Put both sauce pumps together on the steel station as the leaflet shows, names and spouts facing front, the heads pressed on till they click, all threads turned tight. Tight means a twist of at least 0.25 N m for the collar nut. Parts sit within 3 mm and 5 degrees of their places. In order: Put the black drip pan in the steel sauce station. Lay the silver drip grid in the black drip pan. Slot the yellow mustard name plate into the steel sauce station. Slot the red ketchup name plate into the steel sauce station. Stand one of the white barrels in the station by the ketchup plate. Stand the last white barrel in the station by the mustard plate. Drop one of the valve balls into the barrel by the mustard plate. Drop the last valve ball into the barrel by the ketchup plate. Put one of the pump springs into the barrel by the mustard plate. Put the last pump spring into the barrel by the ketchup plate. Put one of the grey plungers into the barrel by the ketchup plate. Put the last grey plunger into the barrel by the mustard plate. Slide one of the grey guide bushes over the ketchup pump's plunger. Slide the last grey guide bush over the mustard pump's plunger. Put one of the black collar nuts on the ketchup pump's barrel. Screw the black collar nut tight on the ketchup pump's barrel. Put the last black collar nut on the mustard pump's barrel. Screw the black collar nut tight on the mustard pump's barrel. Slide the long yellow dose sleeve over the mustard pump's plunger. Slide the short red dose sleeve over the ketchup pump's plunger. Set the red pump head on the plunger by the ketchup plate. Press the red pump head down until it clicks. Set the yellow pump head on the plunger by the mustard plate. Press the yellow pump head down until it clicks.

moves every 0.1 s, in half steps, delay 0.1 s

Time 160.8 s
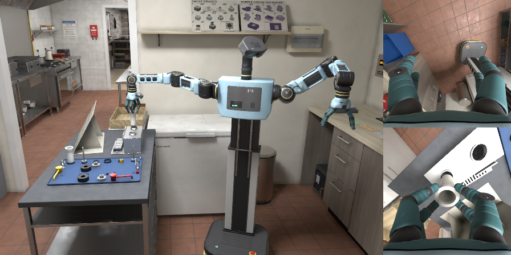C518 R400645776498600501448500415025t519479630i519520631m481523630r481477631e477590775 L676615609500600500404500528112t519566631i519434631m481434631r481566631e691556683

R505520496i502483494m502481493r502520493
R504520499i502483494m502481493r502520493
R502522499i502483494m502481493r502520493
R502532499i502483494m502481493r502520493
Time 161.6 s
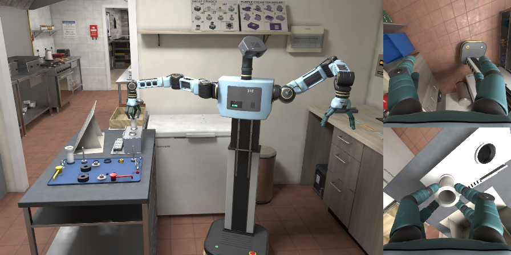C518 R401657775499600500448500415025t519479630i519520631m481523630r481477631e477594775 L676615609500600500404500528112t519566631i519434631m481434631r481566631e691556683

R502572499500500500500i502483494m502481493r502520493
R502566499i502483494m502481493r502520492
R503552501i502483494m502481493r502520492
R503534501i502483494m502481493r502520493
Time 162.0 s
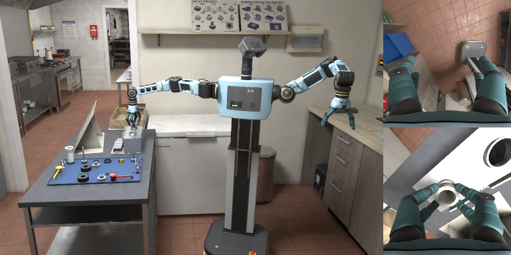C518 R400669775500600500448500415025t519479630i519520631m481523630r481477631e476598774 L676615609500600500404500528112t519566631i519434631m481434631r481566631e691556683

R502518499i502483494m502481493r502520493
Ri502483494m502481493r502520493
Ri502483494m502481493r502520493
Ri502483494m502481493r502520493
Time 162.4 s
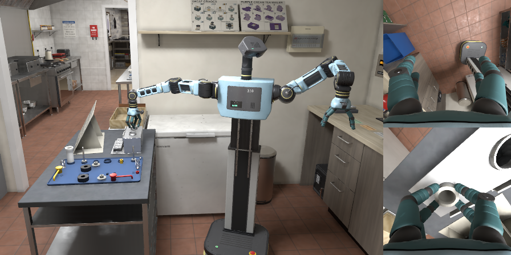C518 R401672775499600500448500415025t519479630i519520631m481523630r481477631e475600774 L676615609500600500404500528112t519566631i519434631m481434631r481566631e691556683

Ri502483494m502481493r502520493
Ri502483494m502481493r502520493
Ri502483494m502481493r502520493
Rt499508498i502487496m502484495r502516495
Rt500503499i501495498m501494498r501506498
Rt500499500i500501500m500501500r500499500
Rt500497500i500503500m500503500r500497500
Rt500495500i500504500m500504500r500495500
Rt500492500i500508500m500507500r500493500
Rr500494500
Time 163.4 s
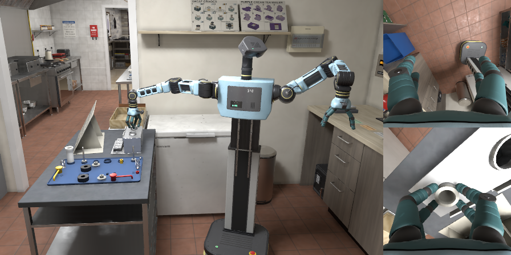C518 R401672775499600500448500415032t519476631i519524631m481526631r481474631e475600774 L676615609500600500404500528112t519566631i519434631m481434631r481566631e691556683

Rm500502500r500498500
Rt499499500i500502500
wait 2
R501466496t500499500i500501500m500501500r500499500
R500432485
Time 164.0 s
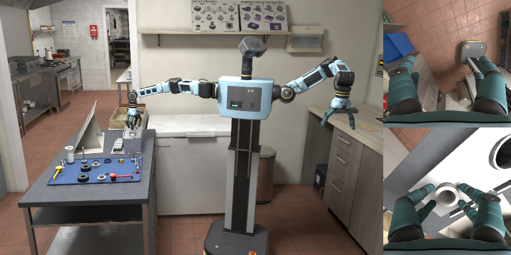C518 R401672775499600500448500415044t518470631i519530631m481530631r481470631e475600774 L676615609500600500404500528112t519566631i519434631m481434631r481566631e691556683

R497406459
R495398432
R493404406
R490410390
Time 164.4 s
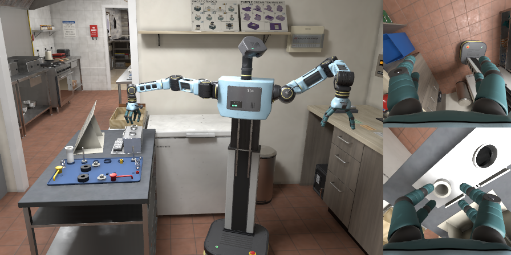C518 R400660770499600500448500415045t518469631i519530631m481531631r481469631e476595774 L676615609500600500404500528112t519566631i519434631m481434631r481566631e691556683

R487418380499502498500
R486420378
R488420378
R488420378
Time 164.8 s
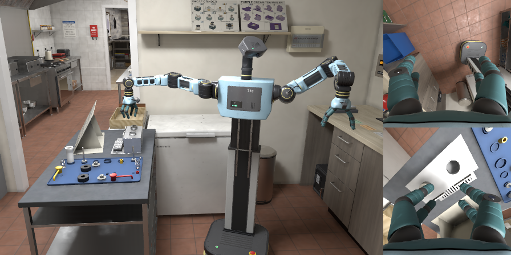C518 R398646752499600501447500415045t518469631i519531631m481531631r481469631e472591770 L676615609500600500404500528112t519566631i519434631m481434631r481566631e691556683

R489422382
R491430394
R495452424
R499474458
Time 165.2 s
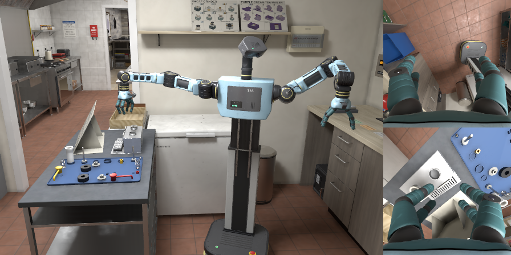C518 R396633733500600501447500415046t518469631i519531631m481531631r481469631e466589761 L676615609500600500404500528112t519566631i519434631m481434631r481566631e691556683

hold
hold
hold
hold
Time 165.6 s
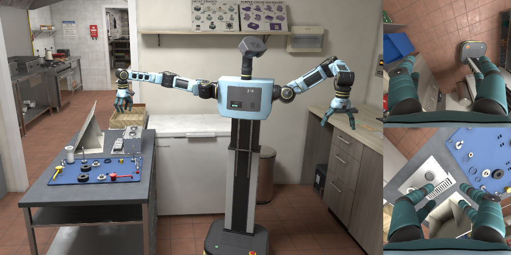C518 R395630728500600501447500415046t518469631i519531631m481531631r481469631e464589758 L675615609500600500404500528112t519566631i519434631m481434631r481566631e691556683

hold
hold
B502495500
B505486500
B508475501
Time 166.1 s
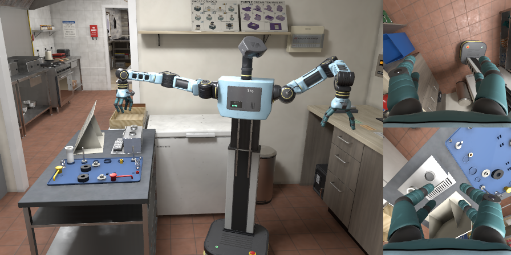C518 R395630727500600500447500415046t518469631i519531631m481531631r481469631e463589758 L675615609500600500404500528112t519566631i519434631m481434631r481566631e691556683

B511465501
B514457501
B516450501
B518444502
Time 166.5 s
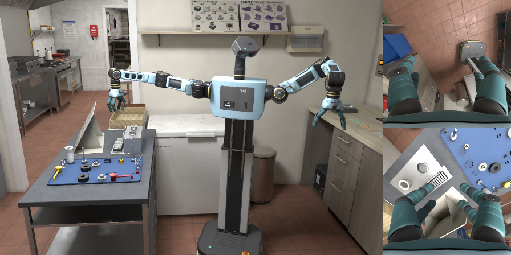C518 R381630727500600500447500415046t518469631i519531631m481531631r481469631e449589757 L662615608500600500404500527112t519566631i519434631m481434631r481566631e677556683

B519441502
B520439502
B520440501
B519441501
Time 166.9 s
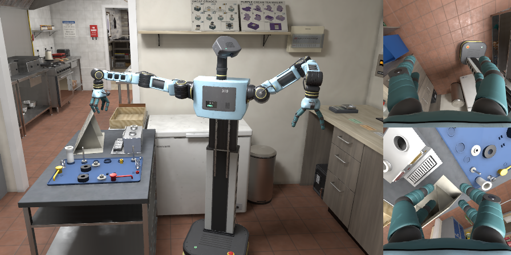C518 R355630725500600500448500415046t518469631i519531631m481531631r481469631e424589756 L636615608500600500404500527112t519566631i519434631m481434631r481566631e651556683

B518446501
B516451502
B513459501
B510467501
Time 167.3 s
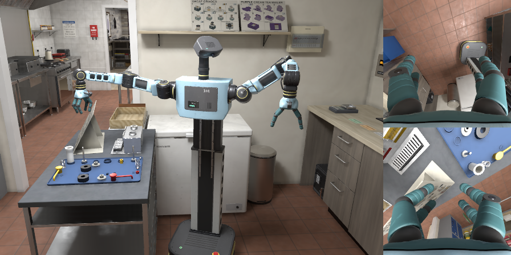C518 R330631723500600500448500415046t518469631i519531631m481531631r481469631e399589754 L612615607500600500404500526112t519566631i519434631m481434631r481566631e627556682

B508477500
B504487500
hold
hold
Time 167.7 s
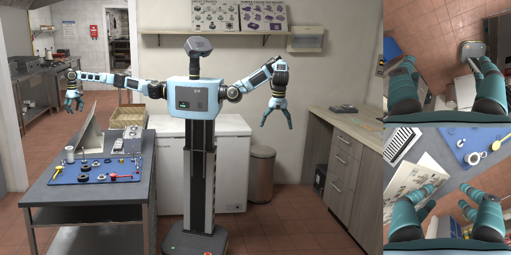C518 R319630722500600500448500415046t518469631i519531631m481531631r481469631e388588754 L601615607500600500404500526112t519566631i519434631m481434631r481566631e616556682

hold
hold
hold
R496502501
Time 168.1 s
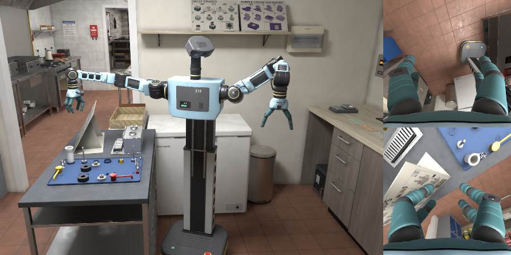C518 R321630722500600500448500415046t518469631i519531631m481531631r481469631e388589754 L602615607500600500404500526112t519566631i519434631m481434631r481566631e616556682

hold
hold
hold
hold
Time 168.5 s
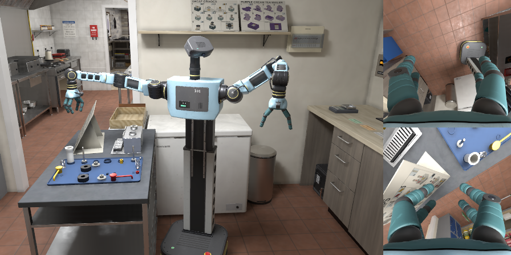C518 R320630722500600500448500415046t518469631i519531631m481531631r481469631e388589754 L601615607500600500404500526112t519566631i519434631m481434631r481566631e616556682

hold
hold
R500526481
R499552458
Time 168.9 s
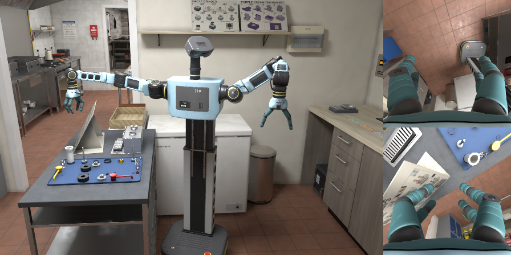C518 R320630722500600500448500415046t518469631i519531631m481531631r481469631e388589754 L602615607500600500404500526112t519566631i519434631m481434631r481566631e616556682

R498580435
R498594421
R498602415
R497606411498502501500
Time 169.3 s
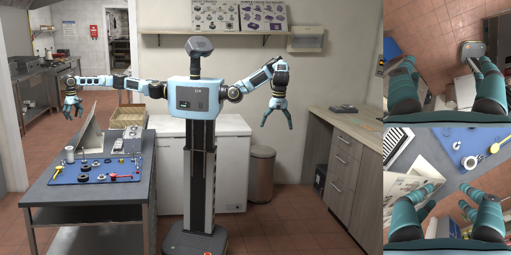C518 R319641714500600501448501415046t518469631i519531631m481531631r481469631e386591750 L602615607500600500404500526112t519566631i519434631m481434631r481566631e616556682

R497608413
R498606415
R498596423
R500582435
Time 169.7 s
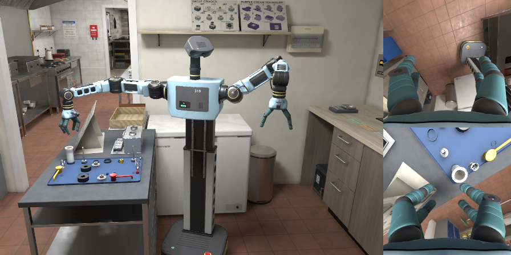C518 R318658699501600501447501415046t518469631i519531631m481531631r481469631e382594741 L602615607500600500404500526112t519566631i519434631m481434631r481566631e616556682

R499556458
hold
hold
hold
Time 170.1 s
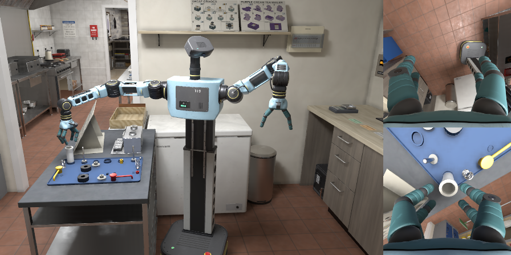C518 R318669691500600500447501415046t518469631i519531631m481531631r481469631e380598733 L601615607500600500404500526112t519566631i519434631m481434631r481566631e616556682

R503498501
hold
hold
R499516503
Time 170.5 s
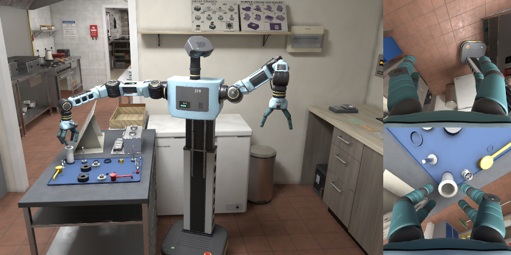C518 R318670691500600500447500415046t518469631i519531631m481531631r481469631e380598733 L602615607500600500404500526112t519566631i519434631m481434631r481566631e616556682

R497534503
R497544505
R499544503
R501534502
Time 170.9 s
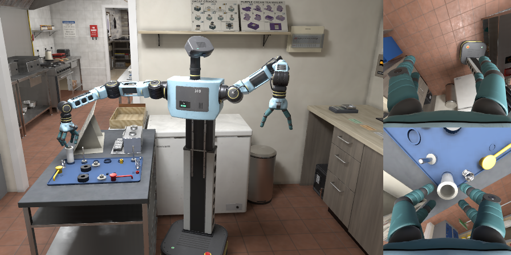C518 R318674691500600500447500415046t518469631i519531631m481531631r481469631e380599731 L602615607500600500404500526112t519566631i519434631m481434631r481566631e616556682

R503526501
hold
hold
hold
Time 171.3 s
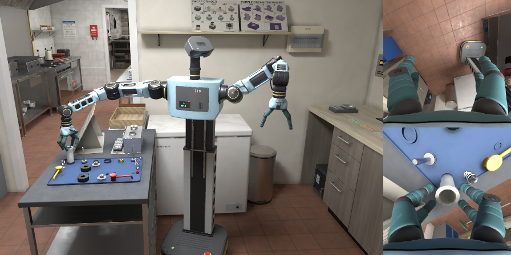C518 R318679691500600500447500415046t518469631i519531631m481531631r481469631e380601729 L602615607500600500404500526112t519566631i519434631m481434631r481566631e616556682

R501500502
hold
hold
hold
Rt500505500i500494500m500495500r500505500
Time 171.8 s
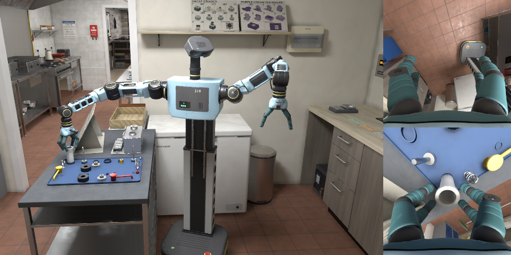C518 R317679691500600500447500415046t518469631i519531631m481531631r481469631e379601729 L602615607500600500404500526112t519566631i519434631m481434631r481566631e616556682

Rt500511500i500488500m500489500r500511500
Rt500511500m500489500r500511500
Rt500502500i500499500m500499500r500502500
Rt500501499i500495498m500495498r500506498
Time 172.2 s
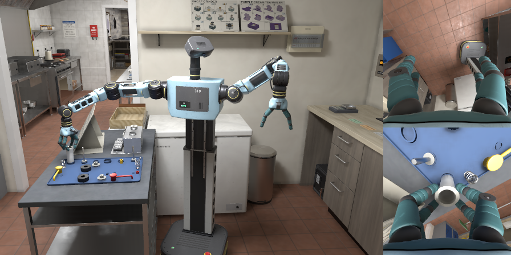C518 R317679691500600500447500415029t518477631i519523631m481524631r481475631e379601729 L602615607500600500404500526112t519566631i519434631m481434631r481566631e616556682

Rt500506498i500487496m500487496r500514496
Rt500511496i500481493m500481493r500519493
Rt500510497i500483494m500483495r500519494
hold
hold
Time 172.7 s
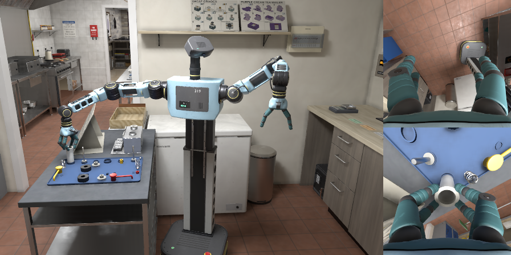C518 R317679691500600500447500415026t519479630i519521630m481523630r481476631e379601729 L602615607500600500404500526112t519566631i519434631m481434631r481566631e616556682

hold
hold
R503496503
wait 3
R503468503
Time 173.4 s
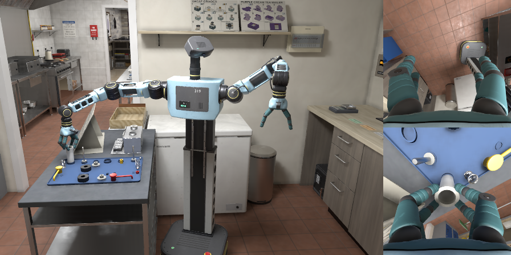C518 R318679691500600500447500415026t519479630i519521630m481523630r481476631e380601730 L602615607500600500404500526112t519566631i519434631m481434631r481566631e616556682

R506434504
R509400510
R513380515
R517370520500498500500
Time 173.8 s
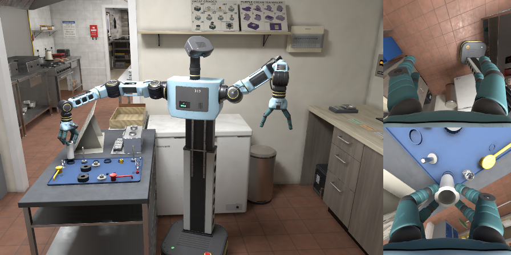C518 R318669692500600500447500415026t519479630i519521630m481523630r481476631e380598733 L601615607500600500404500526112t519566631i519434631m481434631r481566631e616556682

R520368523
R521368525
R522368524499498498500
R522368524501496497500e505492517
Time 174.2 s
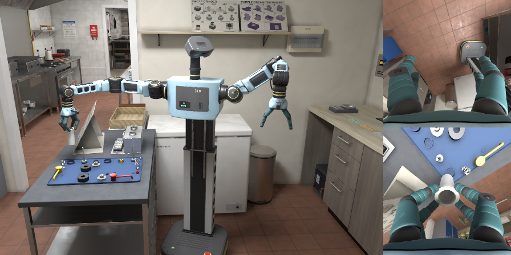C518 R321648695499600500448499415026t519479630i519521630m481523630r481476631e382594741 L602615607500600500404500526112t519566631i519434631m481434631r481566631e616556682

R522366524e505498509
R522366524
R522372524500498500500
R521390520
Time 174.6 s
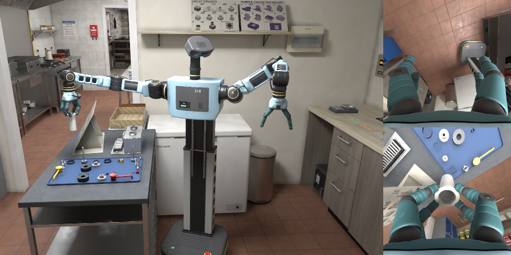C518 R324626698500600500450500414026t519479630i519521630m481523630r481476631e383592743 L602615607500600500404500526112t519566631i519434631m481434631r481566631e616556682

R519410519e499478490
R515426514501498497500e505456496
R511442509e505452496
hold
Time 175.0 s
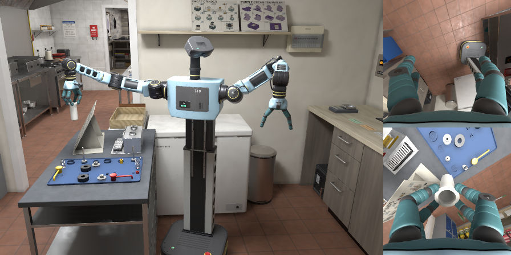C518 R327612701500600500450500413026t519479630i519521630m481523630r481476631e383589743 L602615607500600500404500526112t519566631i519434631m481434631r481566631e616556682

R506482500
hold
hold
hold
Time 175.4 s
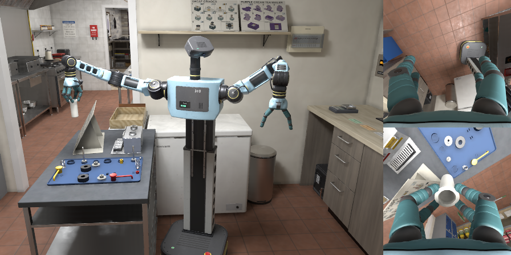C518 R327609701500600500451500413026t519479630i519521630m481523630r481476631e383585742 L602615607500600500404500526112t519566631i519434631m481434631r481566631e616556682

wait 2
B501502497
B505507490
B511515478
B517524466
